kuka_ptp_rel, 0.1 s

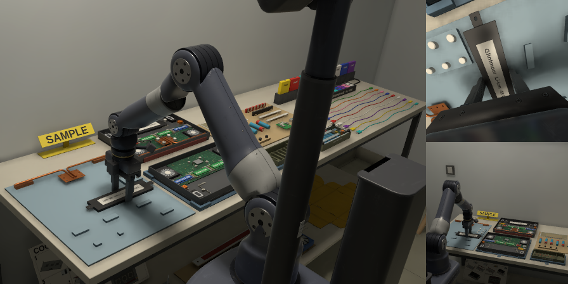R joints -3 52 76 0 52 -88, 577 26 20, 0 0 -100, -100 0 0, 55. Torso joints 492. Base. Camera -409 768 809, 59 -67 -44, -71 -70 10

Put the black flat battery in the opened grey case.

PTP_REL {A1 0.03, A2 -0.30, A3 -0.06, A4 0.00, A5 0.35, A6 -0.03}
GRIP(47.2)
